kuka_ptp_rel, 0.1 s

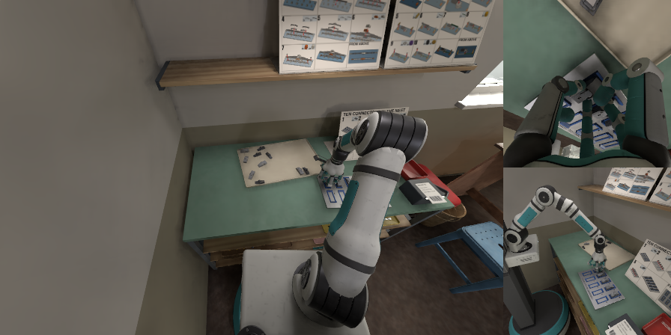R joints 23 41 96 -5 45 71, 569 -229 36, -5 -4 -100, -1 -100 4, 22, tips 0 -17 147, 25 -8 108, 11 15 150, -12 17 149, -25 -9 108. Torso joints 652. Base. Camera 20 186 794, 64 1 -77, 1 -100 0

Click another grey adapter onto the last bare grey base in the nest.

PTP_REL {A1 0.02, A2 0.12, A3 0.03, A4 -0.02, A5 -0.14, A6 0.00}
GRIP(7.0)
